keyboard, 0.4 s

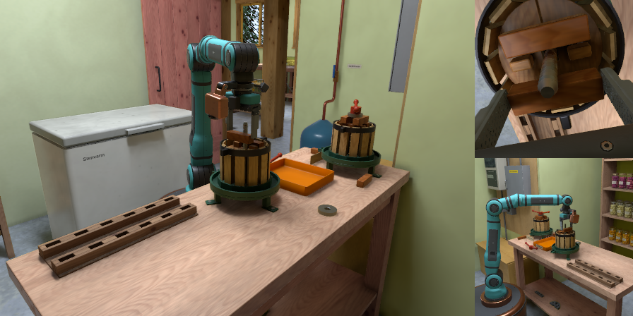R 14 258 1026, 0 100 0, 73 1 -68, 93. Base. Camera 500, 0 32 95, 100 0 0

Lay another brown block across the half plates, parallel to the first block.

> f22 w1 x10
